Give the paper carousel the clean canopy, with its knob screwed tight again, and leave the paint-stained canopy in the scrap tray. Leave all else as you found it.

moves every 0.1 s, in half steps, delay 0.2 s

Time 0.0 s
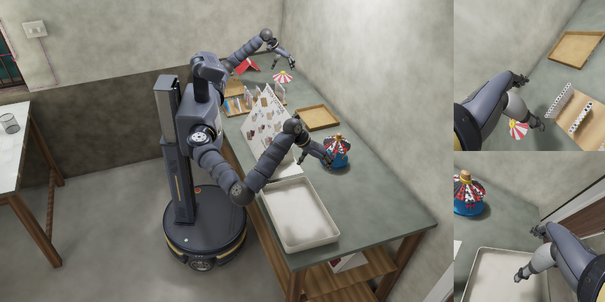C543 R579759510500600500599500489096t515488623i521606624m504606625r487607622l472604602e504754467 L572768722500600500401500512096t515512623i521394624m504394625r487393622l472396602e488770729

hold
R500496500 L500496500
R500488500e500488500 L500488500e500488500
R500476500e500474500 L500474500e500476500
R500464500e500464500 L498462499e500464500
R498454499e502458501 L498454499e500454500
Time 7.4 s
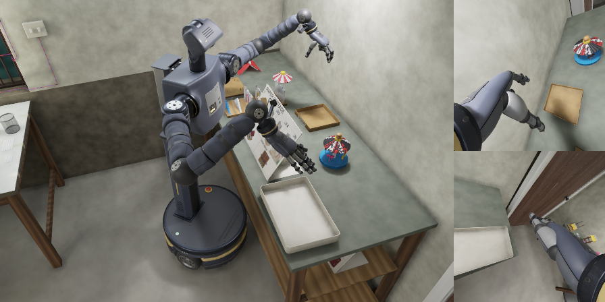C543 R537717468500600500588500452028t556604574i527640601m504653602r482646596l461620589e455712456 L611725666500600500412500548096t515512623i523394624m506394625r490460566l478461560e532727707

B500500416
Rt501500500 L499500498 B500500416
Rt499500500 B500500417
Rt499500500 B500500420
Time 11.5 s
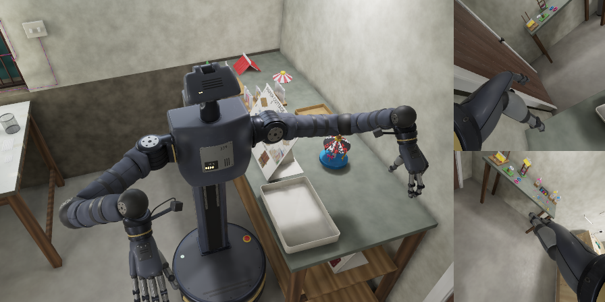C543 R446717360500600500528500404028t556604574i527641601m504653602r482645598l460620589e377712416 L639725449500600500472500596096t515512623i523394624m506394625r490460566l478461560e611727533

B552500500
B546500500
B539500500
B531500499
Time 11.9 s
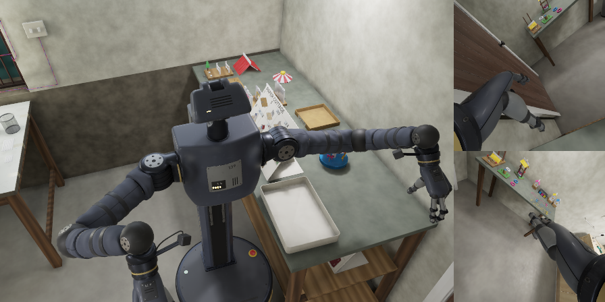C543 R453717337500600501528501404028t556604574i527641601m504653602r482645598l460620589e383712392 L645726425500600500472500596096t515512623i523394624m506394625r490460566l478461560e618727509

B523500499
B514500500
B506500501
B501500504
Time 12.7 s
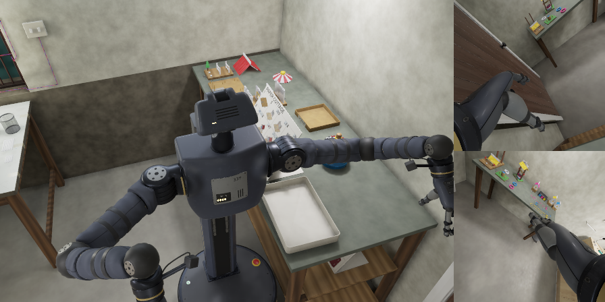C543 R459717325500600500530500405028t556604574i527641601m504653602r482645598l460620589e389712376 L650725417500600500470500595096t515512623i523394624m506394625r490460566l478461560e623727495

R504500500 B500500542
L501500503 B500500548
B500500554
B500500560
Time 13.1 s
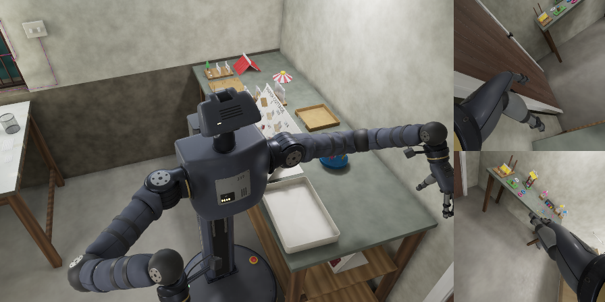C543 R476717322500600500540500408028t556604574i527641601m504653602r482645598l460620589e399712367 L656725435500600500460500592096t515512623i523394624m506394625r490460566l478461560e620728509

L502500501 B500500565
L501500503 B500500570
R502500501 B500500574
B500500578
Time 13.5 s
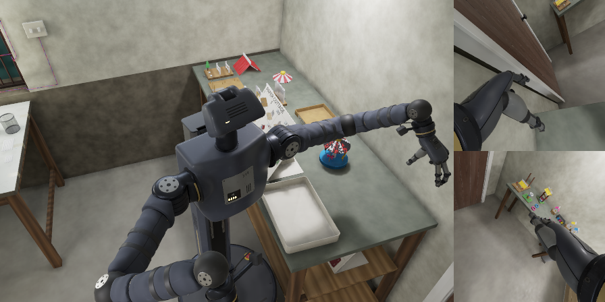C543 R505717324500600500556500417028t556604574i527641601m504653602r482645598l460620589e420712354 L661725467500600500444500583096t515512623i523394624m506394625r490460566l478461560e612728532

B500500580
B500500582
B500500584
B500500585
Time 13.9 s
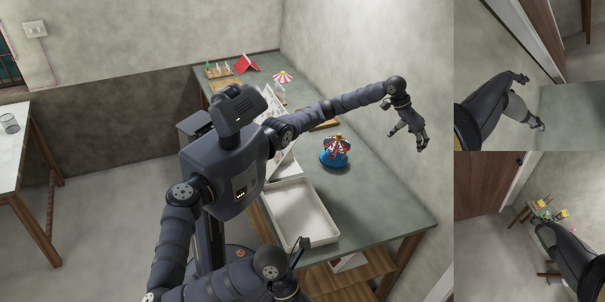C543 R540717333500600500574500433028t556604574i527641601m504653602r482645598l460620589e450712342 L658725508500600500426500568096t515512623i523394624m506394625r490460566l478461560e597728560

B500500585
B500500584
B500500583
B500500580
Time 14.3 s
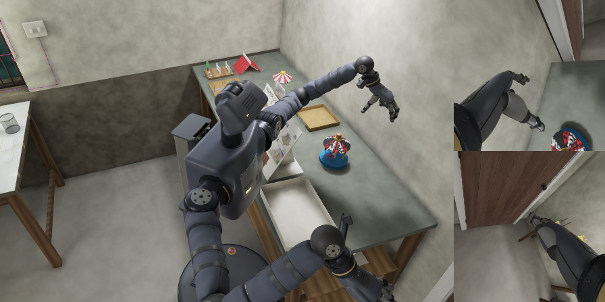C543 R574717351500600500588500453028t556604574i527641601m504653602r482645598l460620589e485712338 L645725551500600500412500547096t515512623i523394624m506394625r490460566l478461560e572728585

B500500577
B500500573
B500500569
B500500564
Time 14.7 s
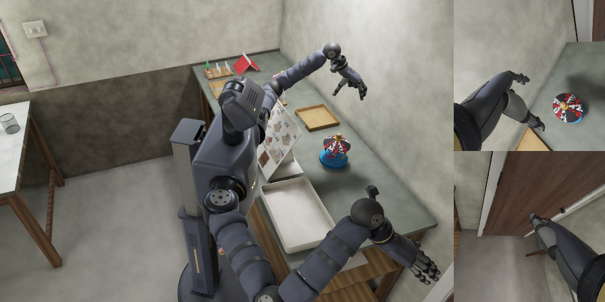C543 R601717376500600500597500475028t556604574i527641601m504653602r482645598l460620589e518712342 L623725587500600500403500525096t515512623i523394624m506394625r490460566l478461560e544728603

B500500559
B500500553
B500500547
B500500540
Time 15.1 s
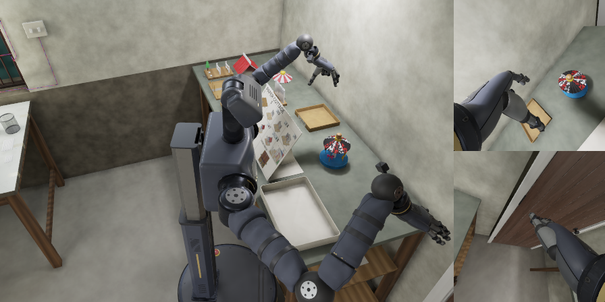C543 R618717400500600500600500494028t556604574i527641601m504653602r482645598l460620589e544712351 L600725611500600500400500506096t515512623i523394624m506394625r490460566l478461560e518728612

R498500496 L502500498 B500500532
B500500524
L500498496 B500500517
R500500496 L502498496 B500500510
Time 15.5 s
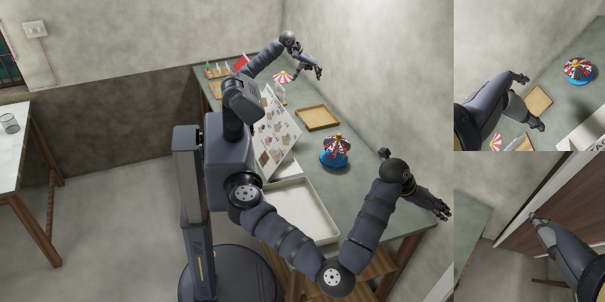C543 R626717415500600500600500505028t556604574i527641601m504653602r482645598l460620589e559712360 L585726623500600500400500495096t515512623i523394624m506394625r490460566l478461560e501728616

hold
hold
hold
hold
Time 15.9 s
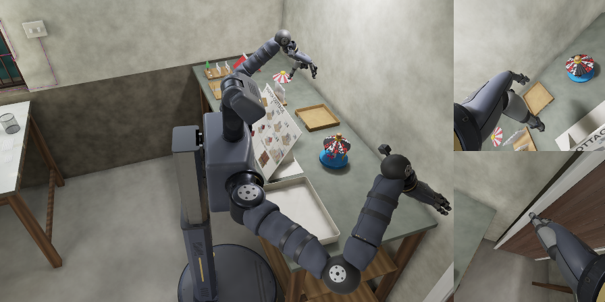C543 R628717418500600500600500508028t556604574i527641601m504653602r482645598l460620589e562712362 L581725625500600500400500492096t515512623i523394624m506394625r490460566l478461560e497727616

L502502498
L504506496498498500500
L511512493498496502500e506508499
L515516491498496502500e510508499
L519520488496496502500e510506499
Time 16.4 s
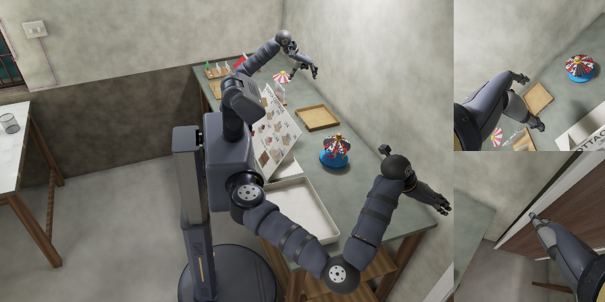C543 R627717418500600500600500508028t556604574i527641601m504653602r482645598l460620589e562712362 L582726625500600500400500492096t515512623i523394624m506394625r490460566l478461560e497727616

L524526484496494502500e510506499
L526530481496492504500e516510498
R500500502 L531532477496492504500e521514496
L535532471494492501500e523512496
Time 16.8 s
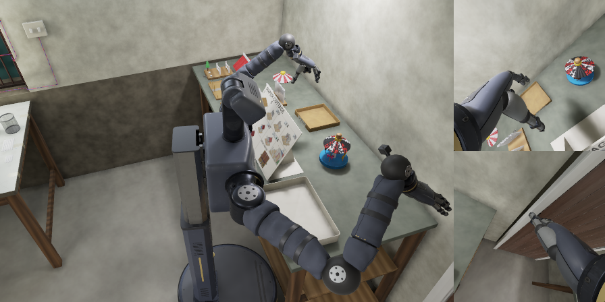C543 R627717418500600500600500508028t556604574i527641601m504653602r482645598l460620589e562712362 L586730622499600497401498488096t515512623i523394624m506394625r490460566l478461560e499729616

L538534466496490502500e523512496
L540536462496492504500e524508497
L545536458496492502500e531508495
L545536454496492502500e531506495
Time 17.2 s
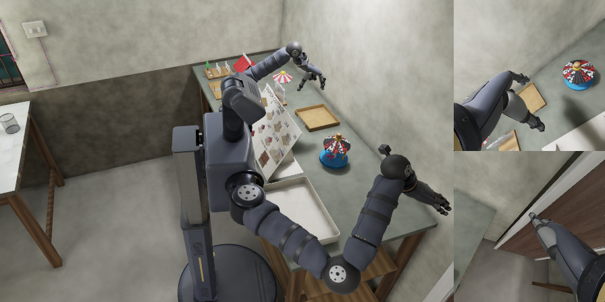C543 R628717418500600500600500508028t556604574i527641601m504653602r482645598l460620589e562712362 L593738616496600493402495482096t515512623i523394624m506394625r490460566l478461560e504731615

L546534448498494502500e533502495
L544530446500494500500e533498495
L542530444500494500500e531496495
L540528446502494500500e535494494
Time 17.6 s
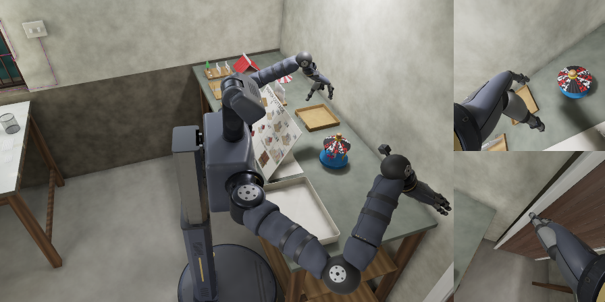C543 R628717418500600500600500508028t556604574i527641601m504653602r482645598l460620589e562712362 L602745606495599491403493477096t515512623i523394624m506394625r490460566l478461560e511732614

L538526448502496498500e535490494
L536524447502496498500e531486495
L531520449504496498500e529486495
L529518453504498496500e527486495
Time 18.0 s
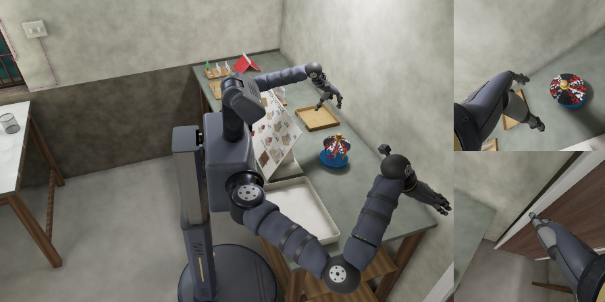C543 R628717418500600500600500508028t556604574i527641601m504653602r482645598l460620589e562712362 L611751594495600492404493473096t515512623i523394624m506394625r490460566l478461560e518731613

L525518456504498496500e525486495
L522514462504498496500e525484495
L517512468504498498500e523484494
L515510471504498496500e521484494
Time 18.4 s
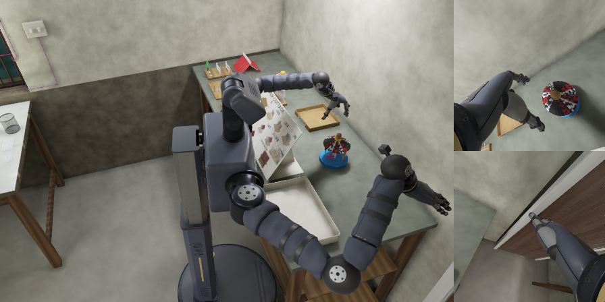C543 R628717418500600500600500508028t556604574i527641601m504653602r482645598l460620589e562712362 L618756584497600495404496471096t515512623i523394624m506394625r490460566l478461560e524728612

L513508475504498496500e517484496
L508508483504498498500e512486497
L505506486502500498500e510488497
L505504488502500498500e506492499
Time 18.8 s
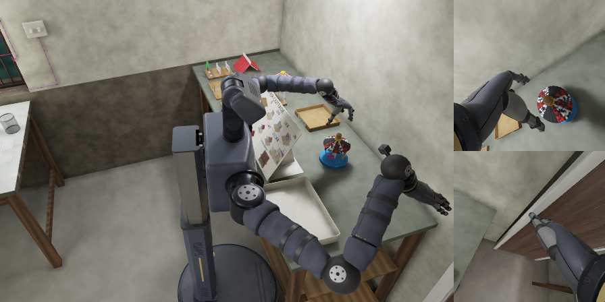C543 R628717418500600500600500508028t556604574i527641601m504653602r482645598l460620589e562712362 L621758578499600498405498469096t515512623i523394624m506394625r490460566l478461560e529724610

Le504496498
L500500496
hold
L500500500
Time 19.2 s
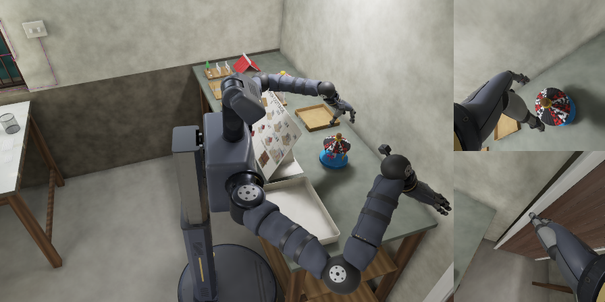C543 R628717418500600500600500508028t556604574i527641601m504653602r482645598l460620589e562712362 L622759576500600500405500469096t515512623i523394624m506394625r490460566l478461560e530723610

hold
hold
R497510510500496500500 L500500500500506500500t500492501i500511501m500508500
R492522521500492500500 L500502500500514500500t500488501i500515501m500512500
R488540541500488500500 L500504500500526500500t500488501i501513500m500512500
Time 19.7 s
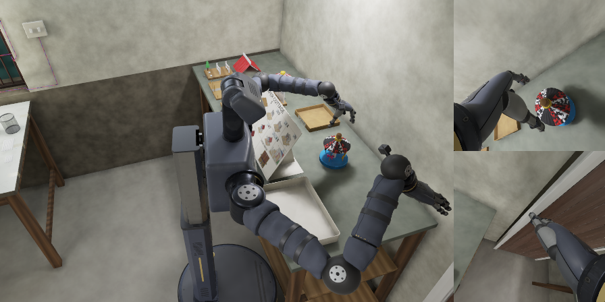C543 R628717419500600500600500508028t556604574i527641601m504653602r482645598l460620589e562712362 L623759576500600500405500469096t515512623i523395624m506394625r490460566l478461560e530723610

R484554559500484500500 L500504500500540500500t500488500i501511500m500512500
R482568577500478500500 L500504502500550500500t500487500i500512500m500512500
R481576588500474500500 L500506502500556500500t500488500i500512500m500512500
R480580594500474500500 L500506500500558500500t500488500i500510500m500512500
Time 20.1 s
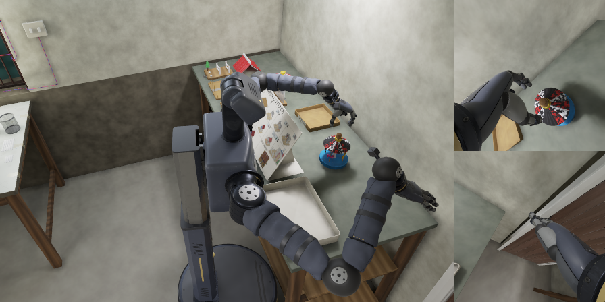C543 R625727429500600500598500518028t556604574i527641601m504653602r482645598l460620589e563715363 L623760576500600500400500492069t515496624i524414625m506410625r490460566l478461560e528723611

R482578595500474500500 L502506500500560498500t500491500i500505500m501505500
R484578595502474500500 L502506498500560498500t500497500i500503500m501505500
R484578597502474500500 L500506498500560500500t500498500m500504500
R484576597500474500500 L500506500500560500500t500498500i500503500m500503500e519504492
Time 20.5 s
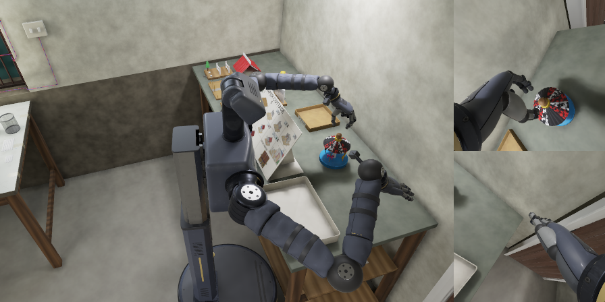C543 R621744449500600499593501537028t556604574i527641601m504653602r482645598l460620589e568723369 L623761576500600500406500535043t515482624i524425625m506422625r490460566l478461560e526723612

R484572599500474500500 L500506500500560500500t501490498i499506499m500505498r500499498l501499498
R485564603502474500500 L500506500500560500500t500498500i500501500m500502500r500499500l501500500
R485558607502474500500 L500504498500560500500t500501500i500498500m500499500r500500501
R485550609500474498500 L500506500500560500500m500498501
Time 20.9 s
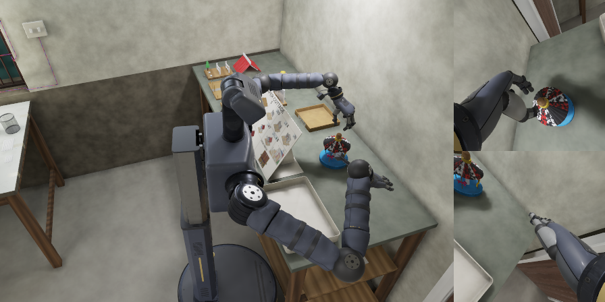C543 R617760470499600499584501554028t556604574i527641601m504653602r482645598l460620589e575731380 L623762575500600500430500571033t516477624i523430625m506428624r490459565l479461559e530724610

R484544611500474498500 L502506500500560500500
R487544605502476500500 L500506500500560500500
R490548594502478500500 L500504500500560500500
R492554578500482498500e503532565 L500506500502560500500e556490462
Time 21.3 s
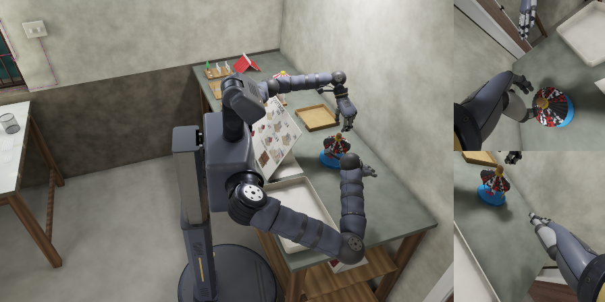C543 R614770494500600499572501570028t556604574i527641601m504653602r482645598l460620589e581737397 L623764575500600500467500595038t515480624i524427625m506426625r490460567l479461559e540727604

R493560568500486498500 L500504498502560500500
R494564562502486500500 L500504498500560500500
R494566558502486500500 L500506500500560500500
R494568556502488500500 L502506500502560500500
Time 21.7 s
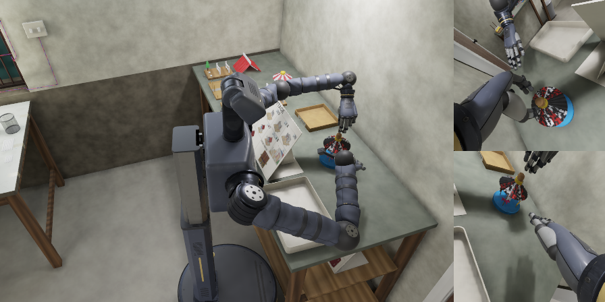C543 R612782511500600499562501579028t556604574i527641601m504653602r482645598l460620589e582743411 L623765575500600500511500599038t515480624i524427625m506426625r490460567l479461559e551725596

R494566556500488498500 L500506500502560500500
R495556550500490498500e495512546 L500506498500554500500e541468454
R496548542502492500500e500500540 L500504498500546500500e532452461
R498542538502494500500e498496518 L500502500502542500500e530450461
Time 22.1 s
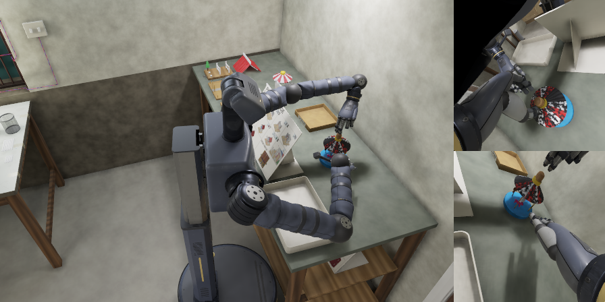C543 R611797523500600499554501584028t556604574i527641601m504653602r482645598l460620589e581748422 L623766575500600500553500585038t515480624i524427625m506426625r490460567l479461559e562723585

R496540536500494498500e492510539 L500504500502542500500e529458455
R496540536 L500506500500542500500
R498538536500498500500 L500510502500540500500
R498538534e494496540 L498516502500534500500e518486464
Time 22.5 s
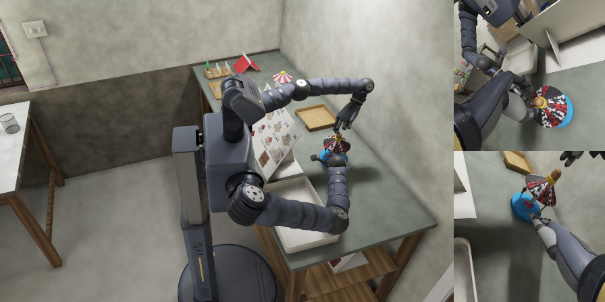C543 R611806531500600500550500587028t556604574i527641601m504653602r482645598l460620589e580749431 L623767575500600500577500564038t515480624i524427625m506426625r490460567l479461559e569713577

R499536526e495494532 L500520502502524500500
R503532514e492504521 L500526502502514500500
R499528508 L498530500
R500522504 L498526500
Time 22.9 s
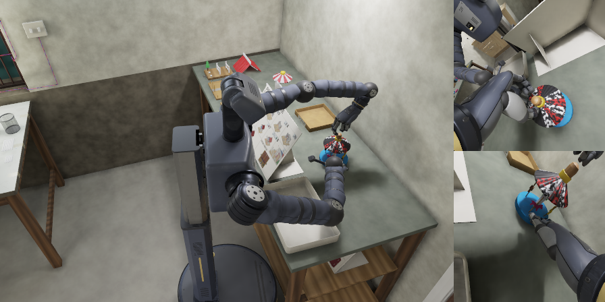C543 R611814537500600499549501587028t556604574i527641601m504653602r482645598l460620589e578750440 L623771576500600500589500546038t515480624i524427625m506426625r490460567l479461559e572711569

R498520500 L500520500500500500500
R500518498e495506506 L502514502e500518498
R500516498i501502497m501497504 L502510502
Ri501502497
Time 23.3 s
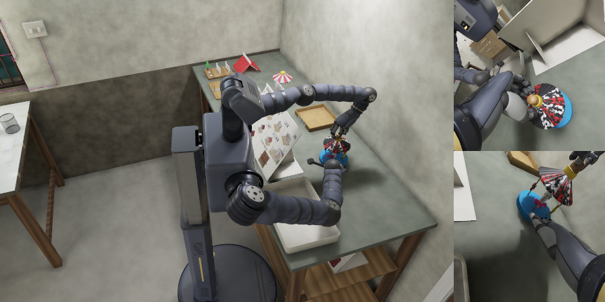C543 R610817538501600502550498587030t556604574i526642598m504656599r482645598l460620589e577752441 L623775575500600500590500544038t515480624i524427625m506426625r490460567l479461559e573714568

Rm500496505
Ri500502497m500495506
Rm501494507
Ri501501496
Rm501493508
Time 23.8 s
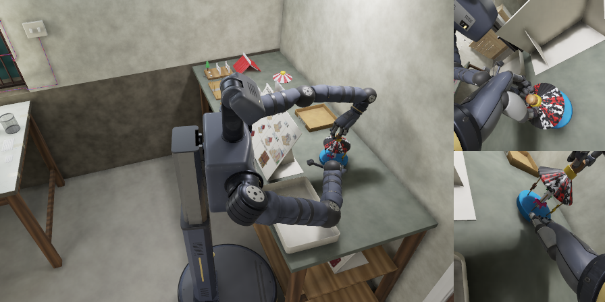C543 R611818538502600503549496587031t556604574i526643597m504656598r482645598l460620589e577753441 L623776575500600500590500544038t515480624i524427625m506426625r490460567l479461559e573716568

Ri501502495m501492509
Ri500500501
Ri500500501m501491510 L504502502
Ri499498503
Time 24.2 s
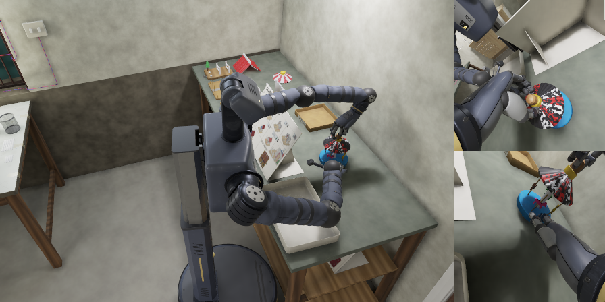C543 R611818539502600503549496587032t556604574i527645593m504656598r482645598l460620588e577753441 L623776575500600500590500544038t515480624i524427625m506426625r490460567l479461559e573716568

Ri499499502m501490511
hold
Rm501489512
Ri500499501 Lt500495500i500504500m500505500
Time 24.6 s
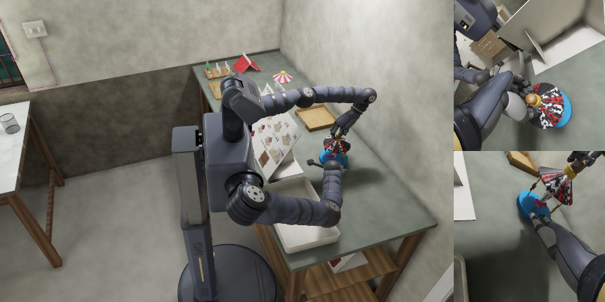C543 R611818539502600503549496587031t556604574i527644596m504656599r482645598l460620588e577753441 L623776575500600500590500544038t515480624i524427625m506426625r490460567l479461559e573716567

Rm501488512 L504502500
Rm501488513 L504504500500498500500i500504500m500505500
L504506498500496500500t500496500i500504500m500505500
Rm502488513 Li500504500m500505500
Rm502488512l500502497 L504502500500498500500t500497500i500504500m500505500
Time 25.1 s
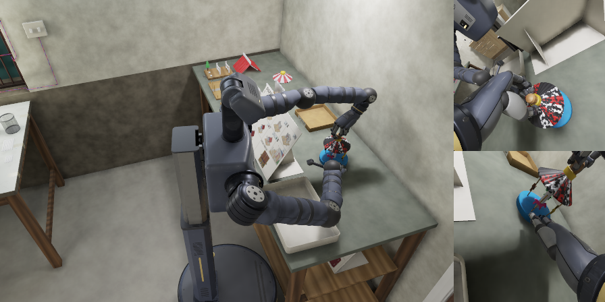C543 R611817539502600503549496587030t556604574i526643597m504655600r482645598l460621588e577753441 L624776575500600500589500545030t515475624i524430625m506431625r490460567l479461559e574717567

Rm502487513 L502502502500496500500t500497500i500505500m500505500
Lt500496500i500499500m500500499
Rm502488512 L502502502500496500500i500499500
Lt500496499i499504499m500504499r500500499
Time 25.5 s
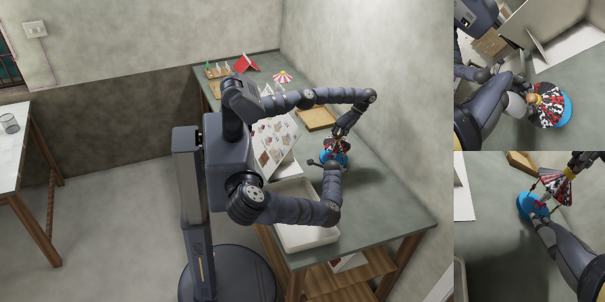C543 R611817539502600503549496587030t556604574i526643597m504654601r482645598l461621588e577752441 L624777575500600500588500547022t515472624i524434626m507436626r490460567l479461559e574717566

L504502502500494502500t501489497i499509498m499510498r500500497l500500498
Rm502487512 L502502502500486500500t502481493i498513496m499513495l500500497
L502504502500476500500t502480493m499513495r500500497
L502504502498462500500t502479493i498512497r500500497l501500497
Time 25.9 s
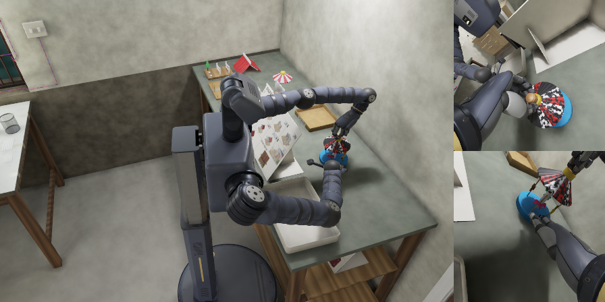C543 R611817539502600504549496587030t556604574i526643597m504654601r482645598l461620588e577752441 L624777575500600500587500550019t515470624i524435625m506436626r490460565l479461559e574718566

Rm501486513 L502504502500454500500r500500497
L502506502500460500500t503479493r500500497l501499498
Rm501486514 L502506502500470500500r500500497l500500498
Rm502486514
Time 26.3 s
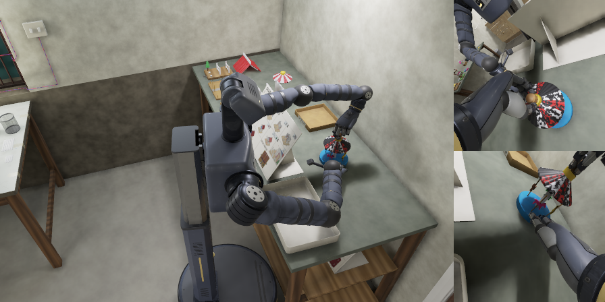C543 R611817539502600503549496587029t556604574i526643597m504654601r482645598l461620588e577752441 L624777575500600500572500570017t515469624i523436625m506438625r490460562l479461555e571716573

Lr500499497l500500498
hold
hold
Rm502485514 L502506502500478500500m500510496r499499499l500499499e485488525
